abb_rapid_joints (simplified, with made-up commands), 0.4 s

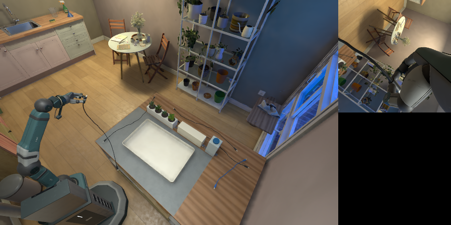R joints 58 -7 59 63 -80, 276 -403 1435, -14 -89 -43, 99 -9 -13, 4, tips 17 30 107, 19 54 108, 7 45 63. Torso joints 481. Base. Camera -597 -478 2159, 53 -35 -77, -53 -85 2
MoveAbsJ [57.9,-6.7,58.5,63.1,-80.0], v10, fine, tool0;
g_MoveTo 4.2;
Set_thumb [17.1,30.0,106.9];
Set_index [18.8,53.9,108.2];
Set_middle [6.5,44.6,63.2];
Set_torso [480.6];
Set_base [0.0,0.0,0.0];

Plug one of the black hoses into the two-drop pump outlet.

g_MoveTo 0.0;
Set_thumb [17.3,31.0,105.7];
Set_index [20.2,48.3,104.5];
Set_base [-0.5,0.0,0.6];
